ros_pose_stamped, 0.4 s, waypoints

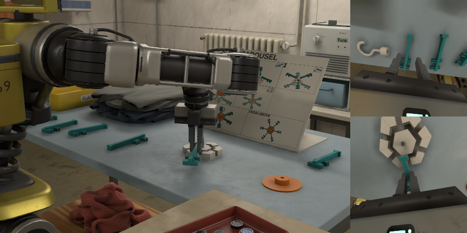R 457 -119 844, 0 0 -100, 53 -85 0, 9. L 372 546 881, -4 0 -100, -5 -100 1, 38. Base. Camera -453 -937 1269, 69 68 -26, 70 -71 0
right_pose: {position: {x: 0.4571, y: -0.1185, z: 0.8436}, orientation: {x: -0.961, y: -0.276, z: -0.002, w: 0.000}}
right_gripper: {position: 0.0087}
left_pose: {position: {x: 0.3719, y: 0.5457, z: 0.8810}, orientation: {x: 0.999, y: -0.023, z: -0.021, w: 0.002}}
left_gripper: {position: 0.0380}
base: {forward: 0.0000, left: 0.0000, turn_left: 0.000}

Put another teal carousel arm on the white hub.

right_pose: {position: {x: 0.4571, y: -0.1186, z: 0.8437}, orientation: {x: -0.961, y: -0.276, z: -0.002, w: 0.000}}
right_gripper: {position: 0.0000}
left_pose: {position: {x: 0.3712, y: 0.5487, z: 0.8681}, orientation: {x: 1.000, y: 0.000, z: -0.023, w: 0.002}}
